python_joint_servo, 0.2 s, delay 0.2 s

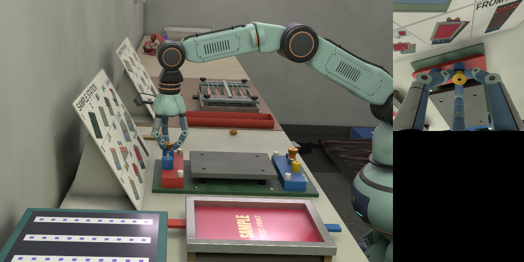R joints -7 45 47 -1 77 142, 633 75 89, -1 0 -100, -71 -70 0, 21, tips 0 -17 145, 16 11 146, -16 10 146. Torso joints 208. Base. Camera 628 1444 561, -5 -95 -30, -100 4 5
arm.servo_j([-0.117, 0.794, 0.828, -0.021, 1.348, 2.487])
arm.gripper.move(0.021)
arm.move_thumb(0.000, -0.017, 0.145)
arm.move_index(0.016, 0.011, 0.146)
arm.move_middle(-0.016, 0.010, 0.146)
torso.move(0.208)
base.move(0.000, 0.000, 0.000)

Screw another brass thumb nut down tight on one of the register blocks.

arm.servo_j([-0.114, 0.797, 0.828, -0.017, 1.345, 2.977])
arm.gripper.move(0.028)
arm.move_thumb(0.000, -0.021, 0.145)
arm.move_index(0.019, 0.013, 0.146)
arm.move_middle(-0.018, 0.012, 0.146)
